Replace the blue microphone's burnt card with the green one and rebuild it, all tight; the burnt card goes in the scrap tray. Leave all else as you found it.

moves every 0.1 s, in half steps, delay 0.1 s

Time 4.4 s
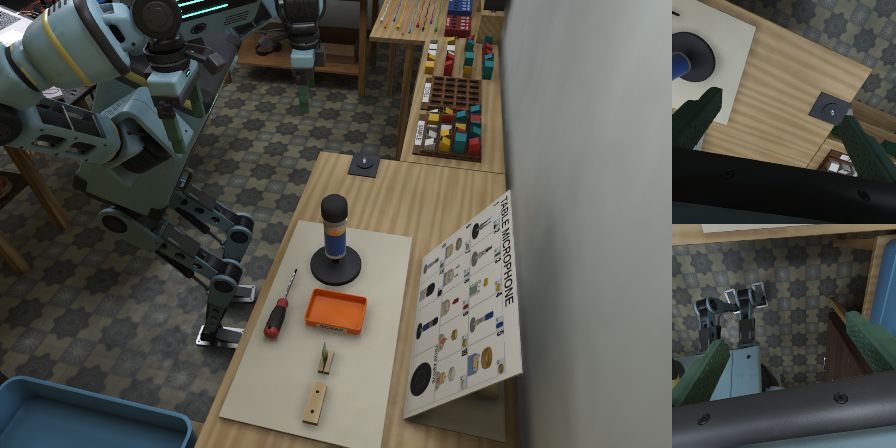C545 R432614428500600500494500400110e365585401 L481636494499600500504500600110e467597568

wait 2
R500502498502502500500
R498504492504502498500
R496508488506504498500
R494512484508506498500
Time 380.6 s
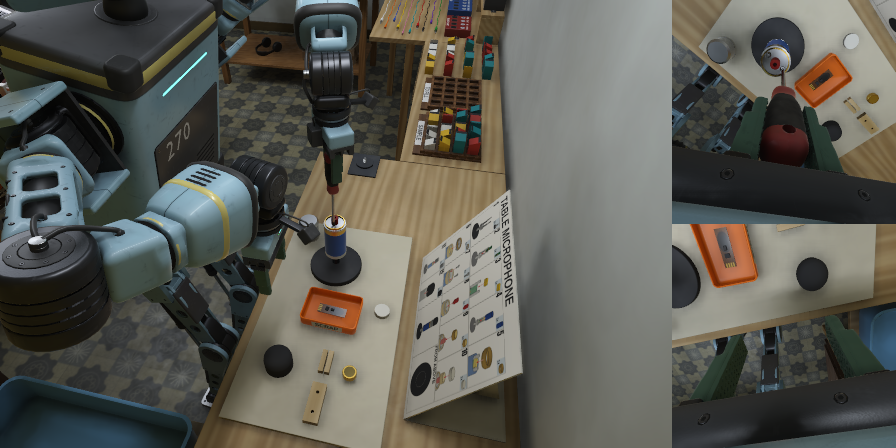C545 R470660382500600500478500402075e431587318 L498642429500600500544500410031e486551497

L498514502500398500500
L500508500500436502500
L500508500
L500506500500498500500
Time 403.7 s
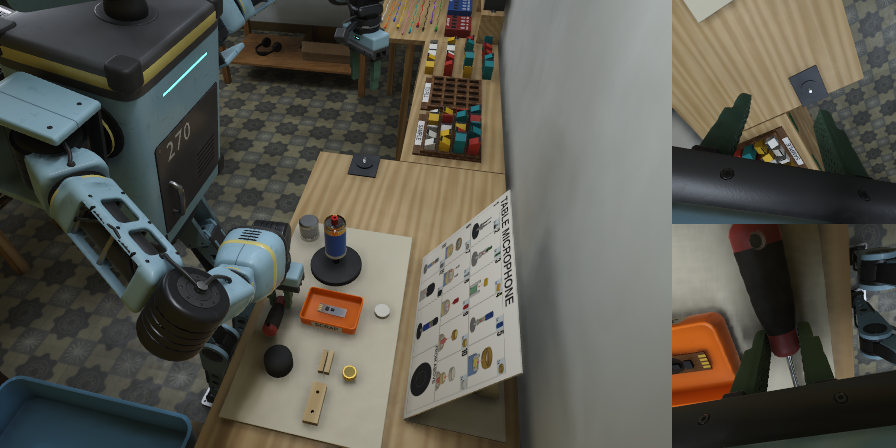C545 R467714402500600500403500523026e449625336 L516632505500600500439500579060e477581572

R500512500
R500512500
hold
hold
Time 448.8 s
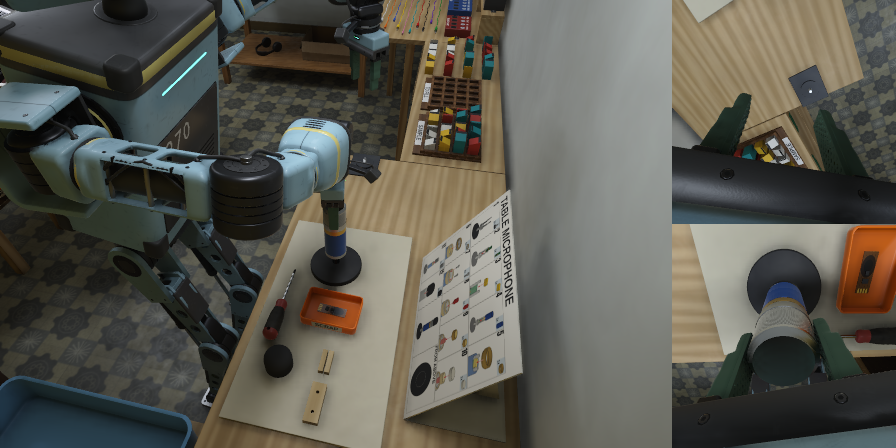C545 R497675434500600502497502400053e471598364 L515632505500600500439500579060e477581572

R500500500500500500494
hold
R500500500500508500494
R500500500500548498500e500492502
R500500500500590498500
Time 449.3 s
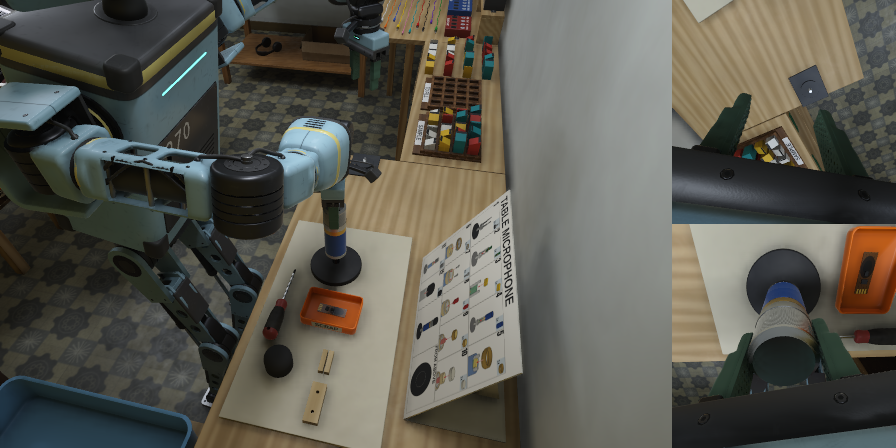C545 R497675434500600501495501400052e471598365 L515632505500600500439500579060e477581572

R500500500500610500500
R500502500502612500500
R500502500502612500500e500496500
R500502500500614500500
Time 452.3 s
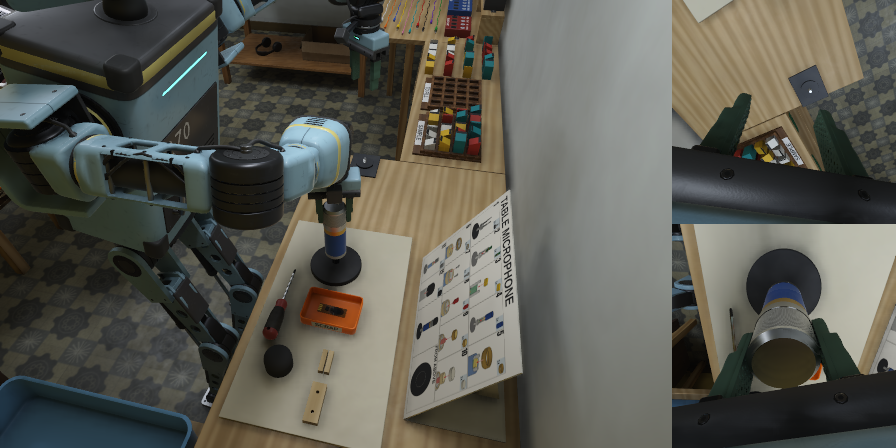C545 R497676434500600501600500505052e471595366 L515632505500600500439500579060e477581572

R500500500500500500514
hold
hold
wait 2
R500482500500502500500
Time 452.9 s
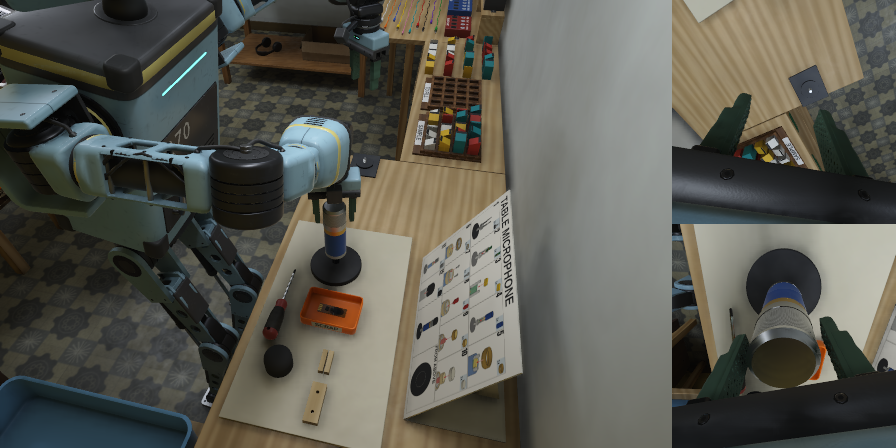C545 R497676434500600501600500505066e471595366 L515632505500600500439500579060e477581572

R500460502
R500442498500502500500
R496434494500500500514
R492448486500476500500
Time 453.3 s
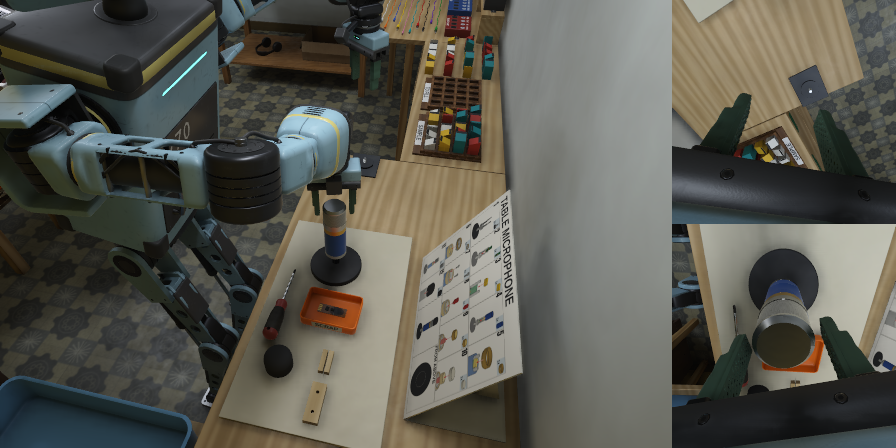C545 R497666434500600501600500504068e470588364 L515632505500600500439500579060e477581572

R488472474500446500500
R482492462500422502500
R476502452498406502500
R474508448498398500500
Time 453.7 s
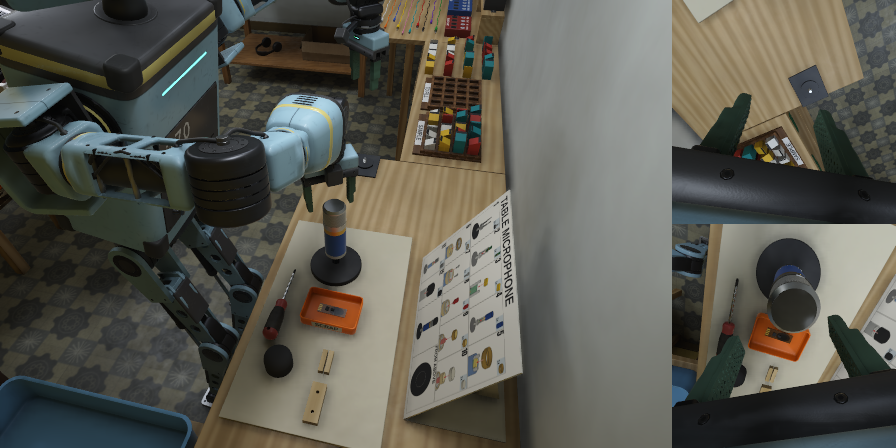C545 R495660428500600502592499539080e467587358 L515632505500600500439500579060e477581572

R474508448500396500500
R472512448500396500500e472504452
R472518448500396500500e472504454
R474526448500398502500e470512456
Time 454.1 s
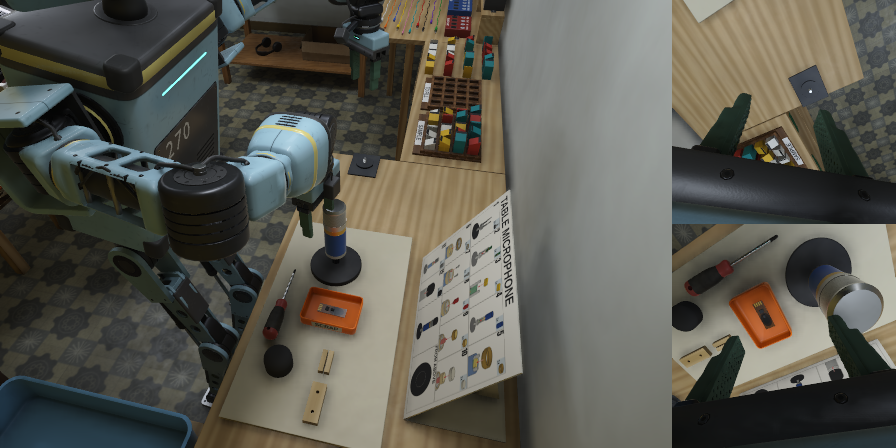C545 R488663415501600501528499596080e460589344 L515632505500600500439500579060e477581572

R474536446498398502500e470520456
R472542446498396500500e468520458
R470550446500396502500e468524458
R474548446500396500500e466518460
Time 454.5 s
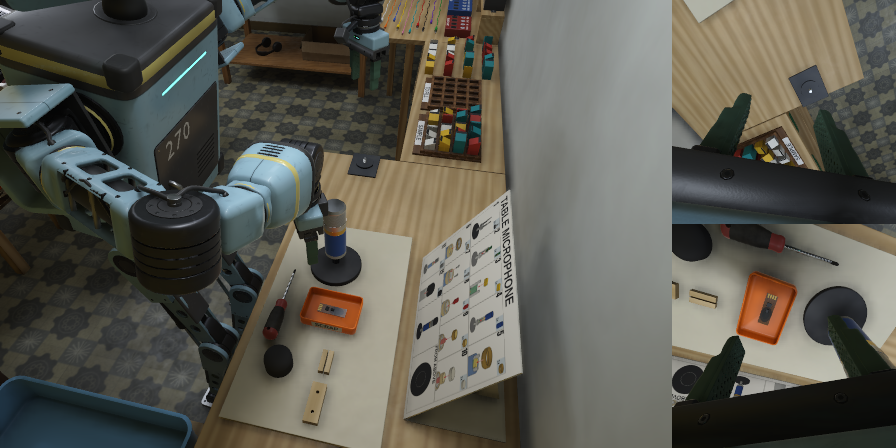C545 R482671404500600501452499588080e453593335 L515632505500600500439500579060e477581572

R472550446500396500500e466518464
R472548448500396500500e464514466
R472548448500396502500
R472548446500396502500
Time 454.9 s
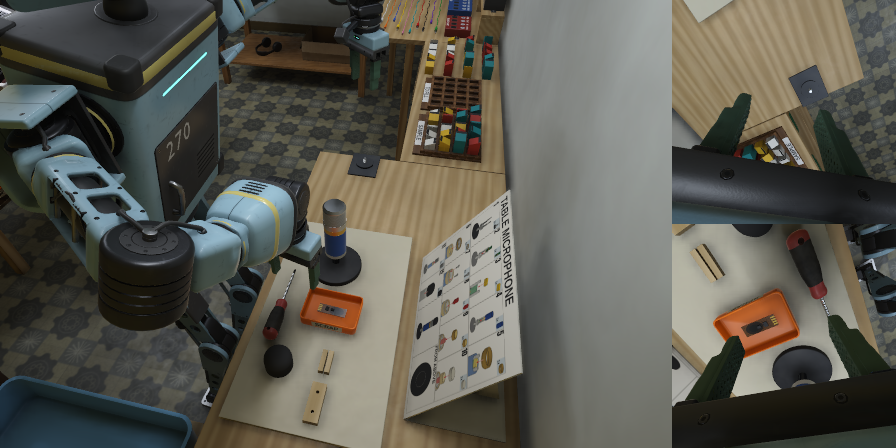C545 R476682392501600501404500527080e445597327 L515632505500600500439500579060e477581572

R472548446500396500500
R472548446500396500500e468504476
R472548446500396502500e472500482
R474546446500396502500e472504482
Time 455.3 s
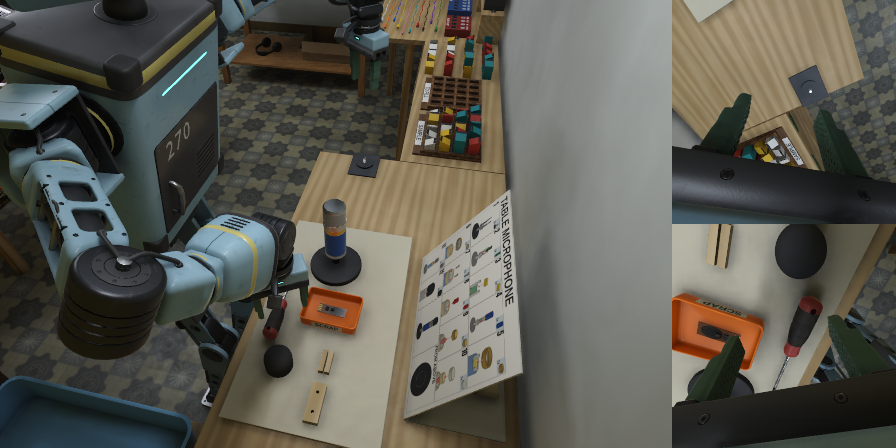C545 R471691382500600501408501460080e439599322 L515632505500600500439500579060e477581572

R472546448500398500500e474506484
R474542454500410500500e466520480
R482532464500428500500e460534480
R488520480498458500500e472528486
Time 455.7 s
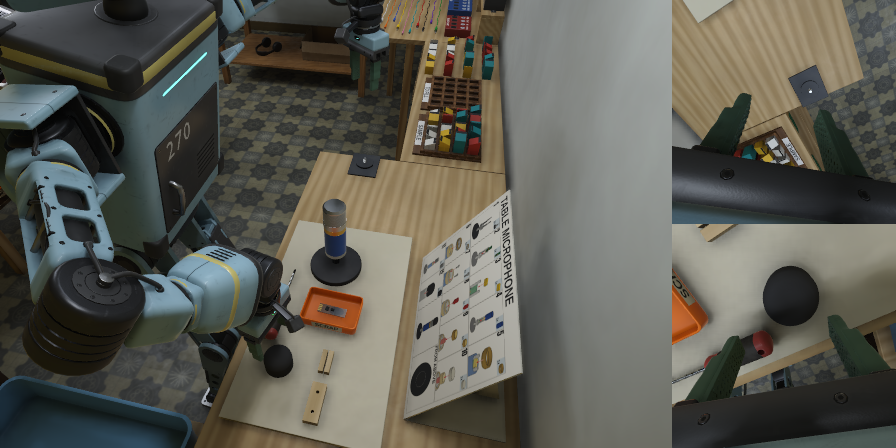C545 R466701371500600501460501408080e433601318 L516632505500600500439500579060e477581572

R496508492498484500500
hold
hold
R514510498500502502500e504514504
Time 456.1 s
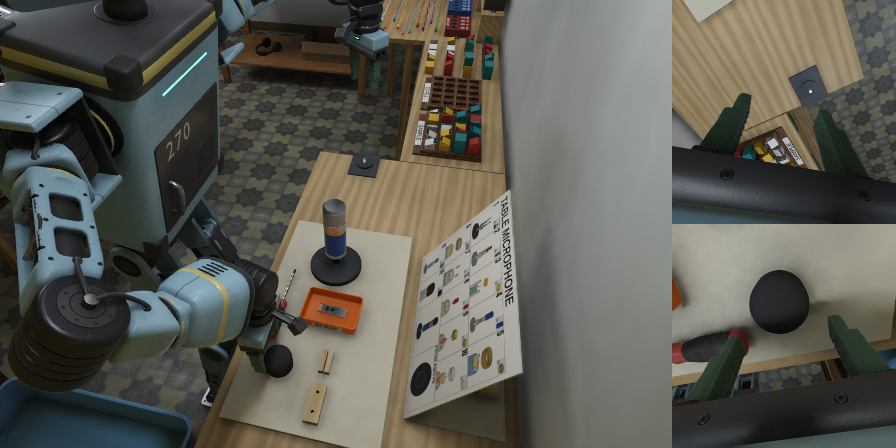C545 R464704368500600500479500402080e429604316 L515632505500600500439500579060e477581572

R526522496e508528506
R522536496e506538508
R512544498e502542508
R506534498e502530506
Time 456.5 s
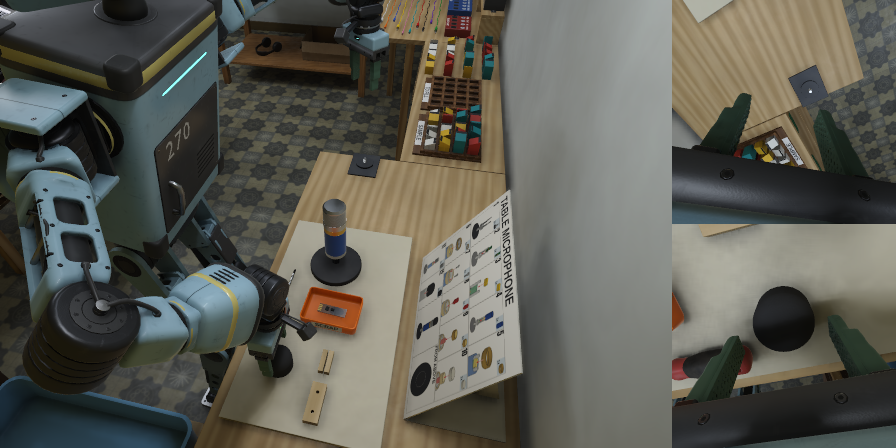C545 R469710367499600500478500402080e430612318 L516632505500600500439500579060e477581572

R500524500
R500510500
hold
R502500500500500500496
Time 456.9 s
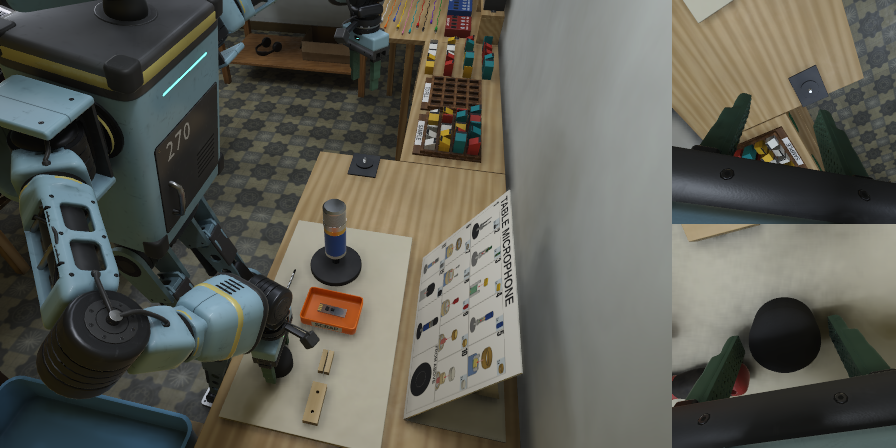C545 R469714367499600500478500402080e431614318 L515632505500600500439500579060e477581572

hold
R500500500500500500496
hold
R500500500500500500496
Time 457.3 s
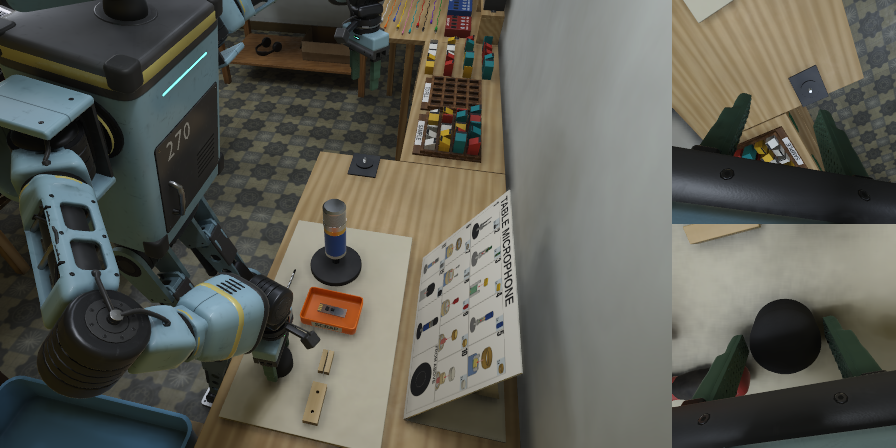C545 R469714367499600500478500402072e431614318 L515632505500600500439500579060e477581572

hold
R500500500500500500496
hold
R500500500500500500496
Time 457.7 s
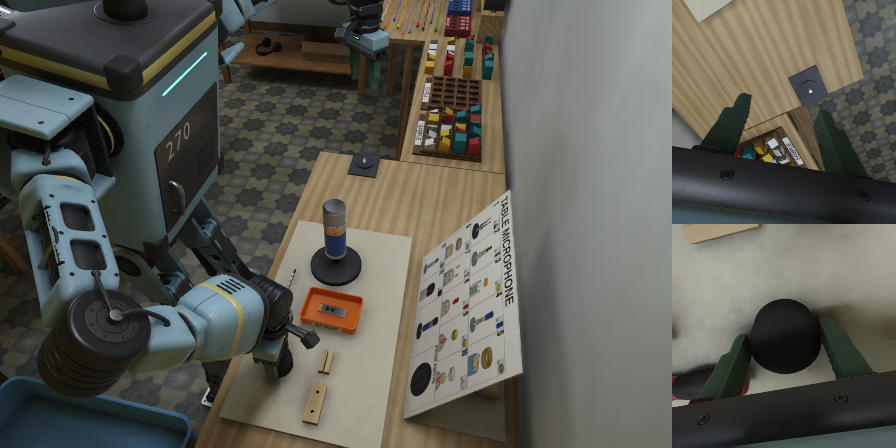C545 R469714367499600500478500402064e431614318 L515632505500600500439500579060e477581572

hold
R500500500500500500496
hold
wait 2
R508480516500502500506
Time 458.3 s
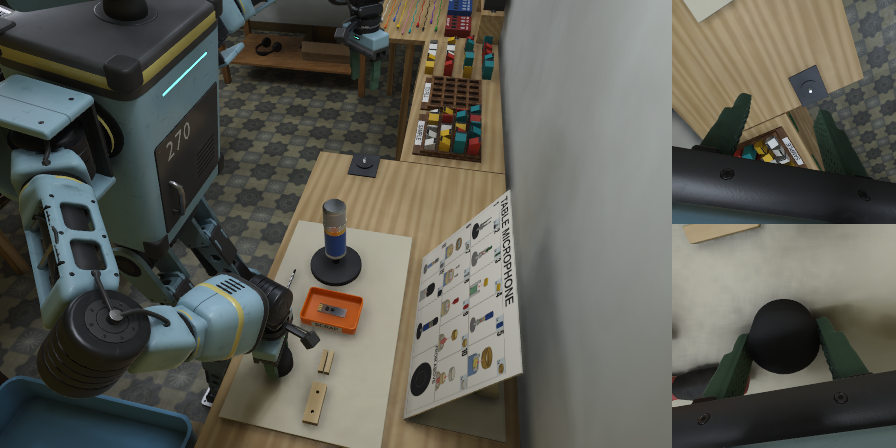C545 R469714367499600500478500402060e431614318 L515632505500600500439500579060e477581572

R516456536
R524436554
R528426564
R532422570
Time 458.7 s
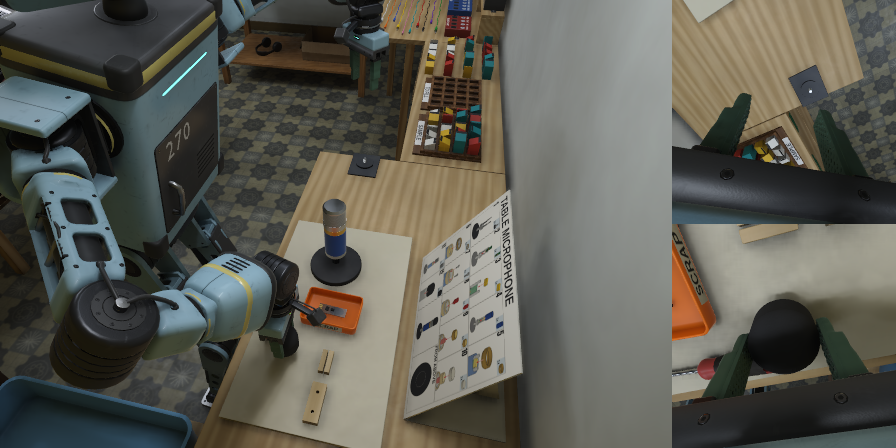C545 R474701378500600500477500403059e437610321 L515632505500600500439500579060e477581572

R532422574500500500500
R532422574e554462538
R532422574
R532422574500500500500
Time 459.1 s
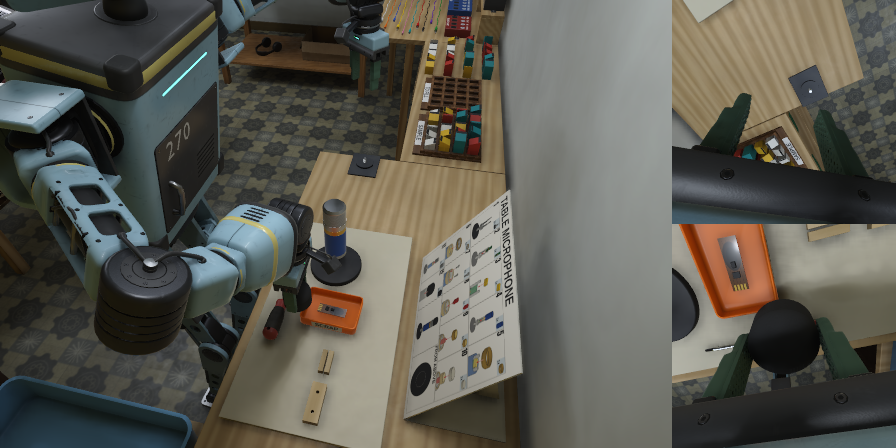C545 R480686392500600500478500403059e445604327 L515632505500600500439500579060e477581572

R532422574
R532422574
R534424572500500498500
R532434568
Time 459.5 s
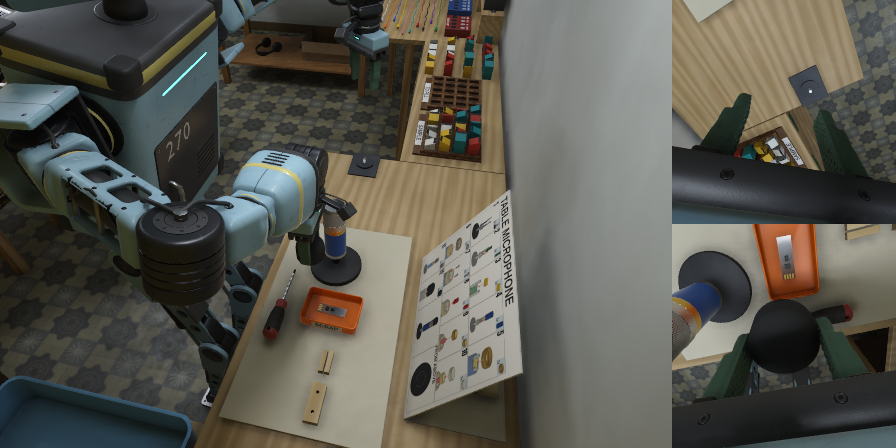C545 R487666410500600500478500403059e458594341 L515632505500600500439500579060e477581572

R530448568e536470560
R534470578e540480572
R536488586
R530498576
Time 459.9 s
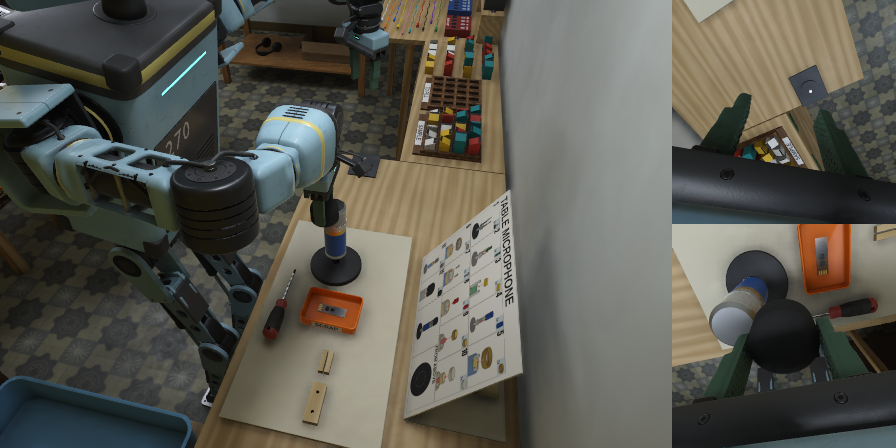C545 R494659427500600500478499402059e467590357 L515632505500600500439500579060e477581572

R524498554
R512500528
hold
hold
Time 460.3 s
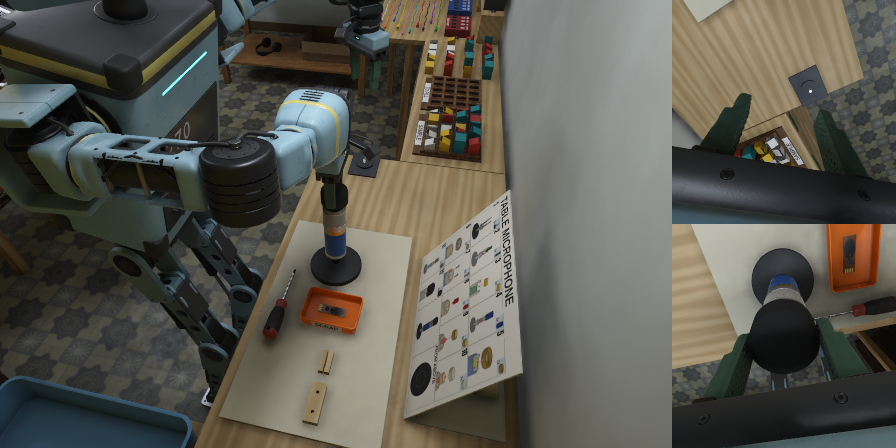C545 R497659434500600500478500402059e470591364 L515632505500600500439500579060e477581572

hold
R500512498
R500522496
R500524496
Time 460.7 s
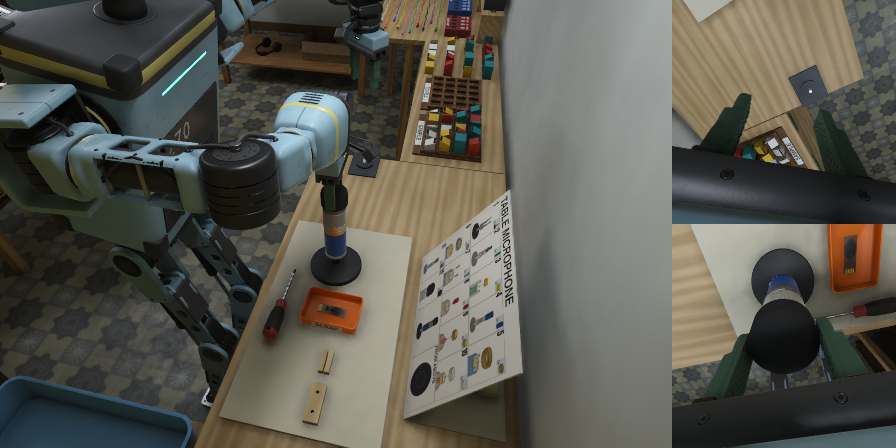C545 R497661434500600500478500402059e470593363 L515632505500600500439500579060e477581572

R500520498
R500520500
R500520500
R500516500
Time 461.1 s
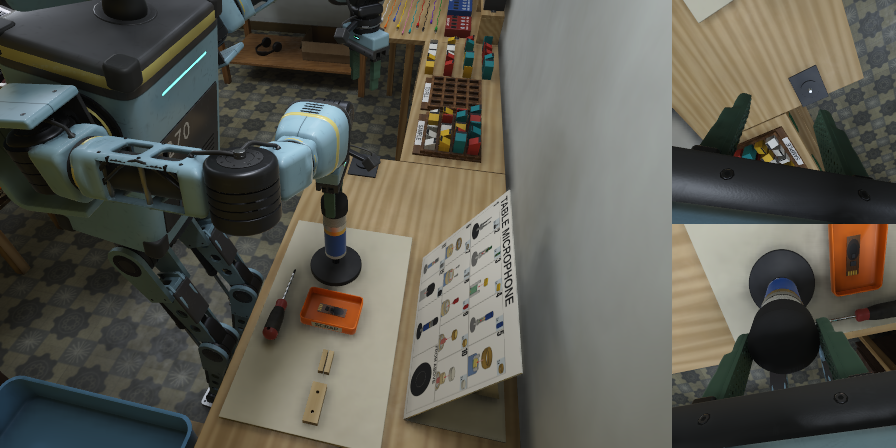C545 R497665434500600500478500402059e470594363 L515632505500600500439500579060e477581572

R500512500
R500512500
R500510500
R500506500
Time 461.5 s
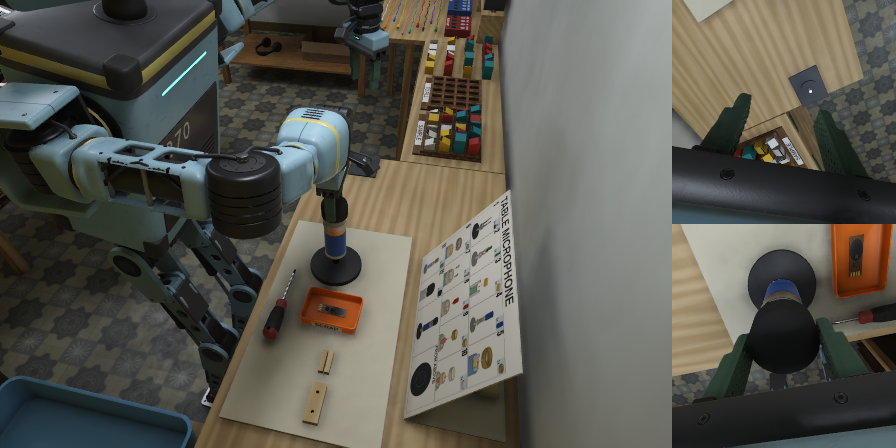C545 R497668434500600500478500403060e471596364 L515632505500600500439500579060e477581572

hold
hold
R500500500
hold
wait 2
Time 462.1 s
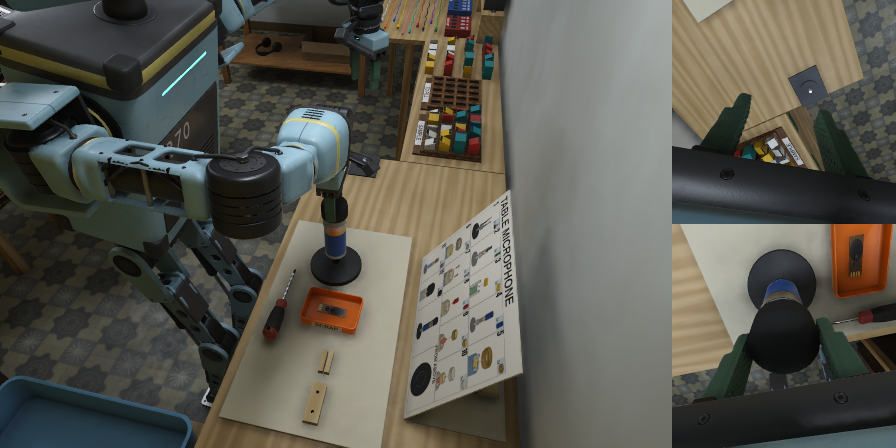C545 R497668434500600500478500402059e471596364 L516632505500600500439500579060e477581572

R500500500500500500514
hold
hold
hold
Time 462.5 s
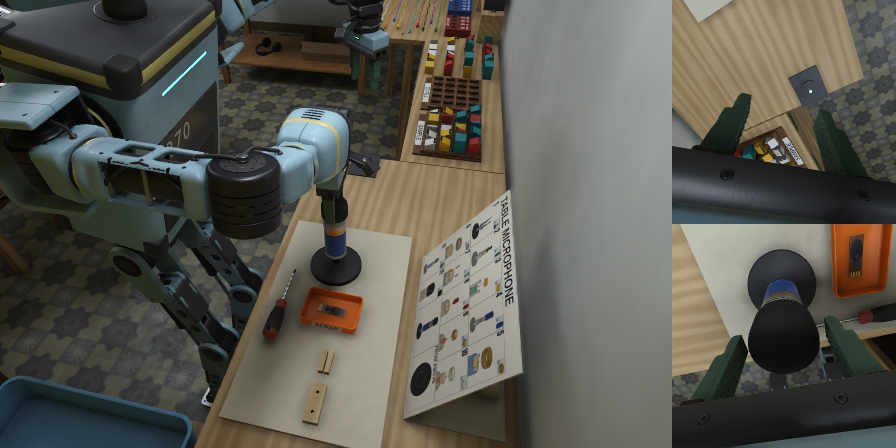C545 R497668434500600500478500403073e471596364 L515632505500600500439500579060e477581572

R500492500500500500507
R500474500
R498454500
R494440498
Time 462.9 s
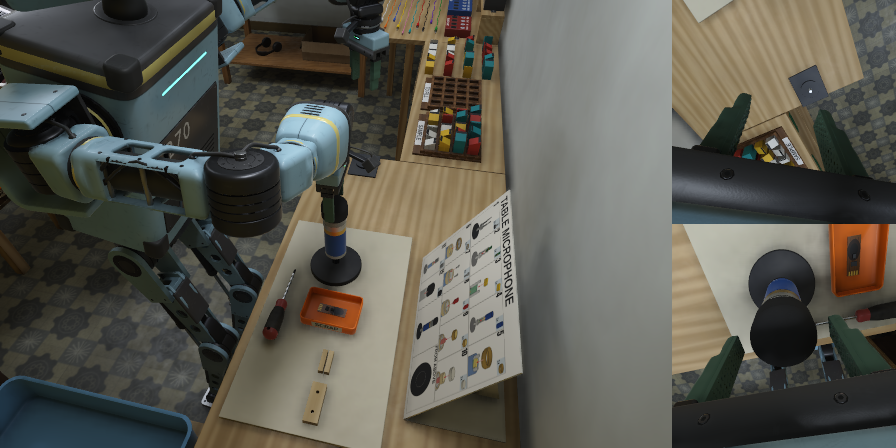C545 R497663434500600500478500402080e470593363 L516632505500600500439500579060e477581572

R484440488
R466456474
R448474460
R434484448
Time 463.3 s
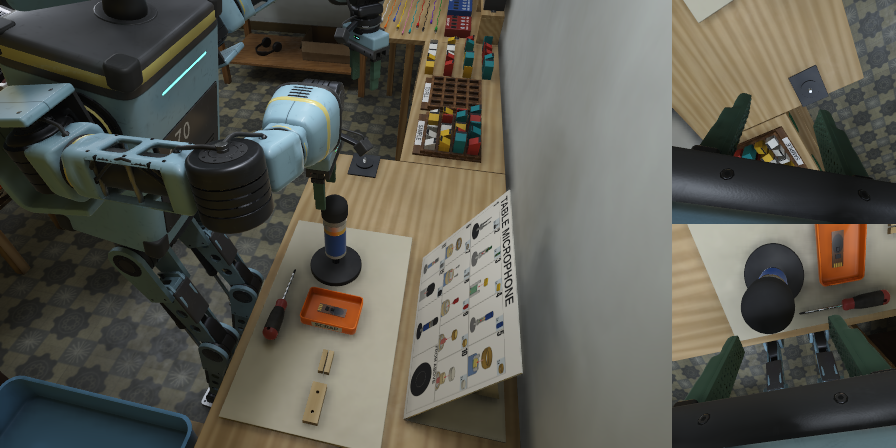C545 R490653428500600500478500402080e467588356 L516632505500600500439500579060e477581572

R426488442
R424488442e456484434
R430490448e458486442
R446494462e466492456
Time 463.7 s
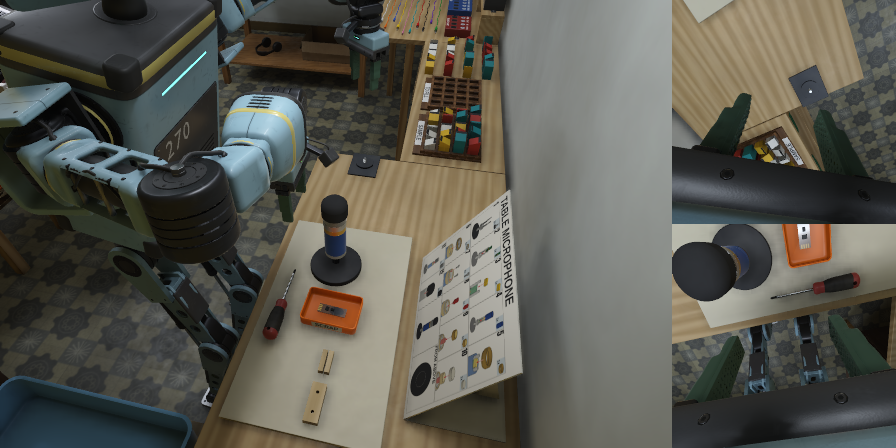C545 R474650416501600500478500402080e457585342 L515632505500600499439500579060e477581572

R466498476500500502500
R486498488
hold
R500500500
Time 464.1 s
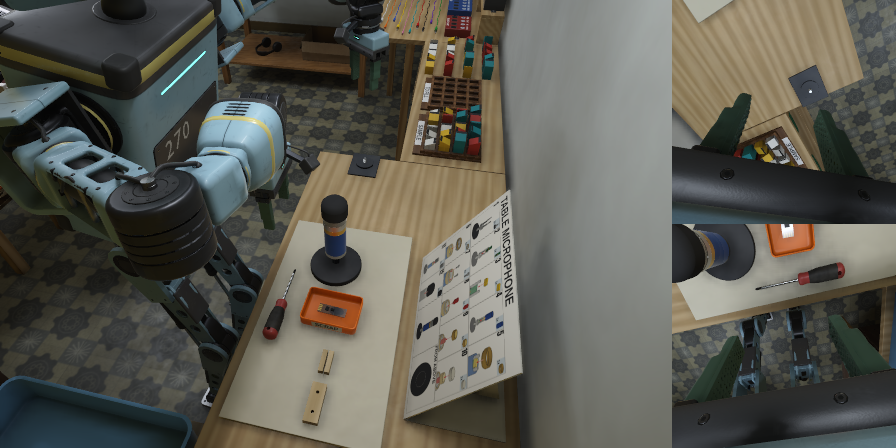C545 R469650412500600500478500402080e454584338 L515632505500600500439500579060e477581572

hold
hold
hold
hold
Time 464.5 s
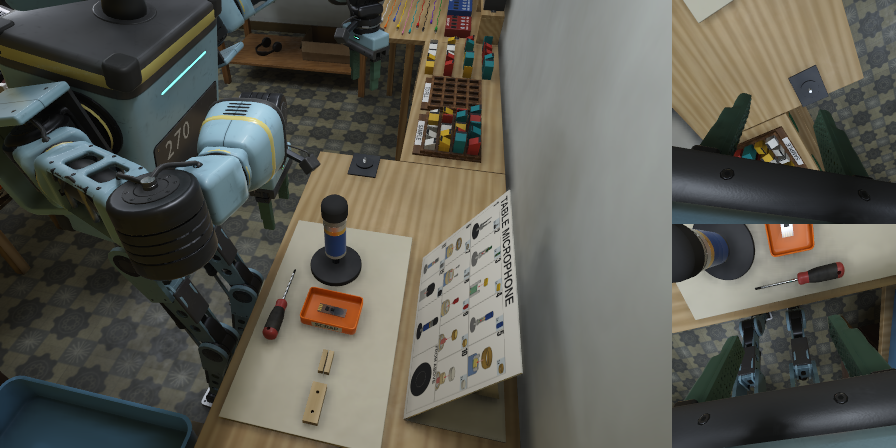C545 R469650412500600500478500402080e454584338 L515632505500600500439500579060e477581572

hold
hold
hold
hold
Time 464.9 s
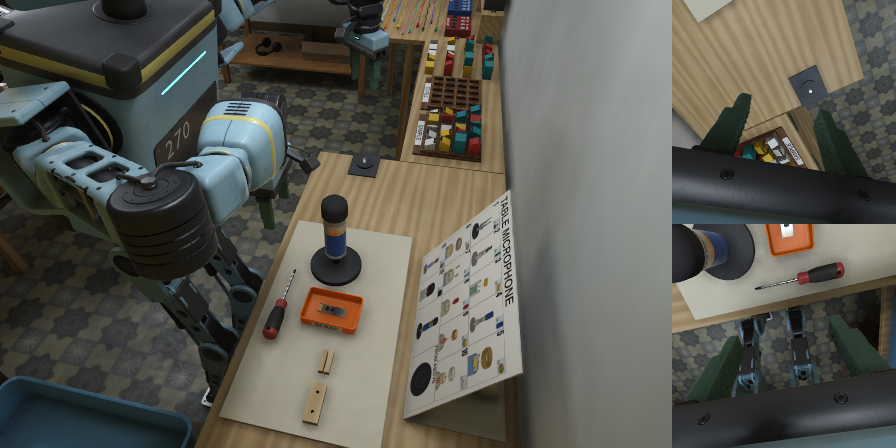C545 R470650412500600500478500402080e454584338 L515632505500600500439500579060e477581572

done
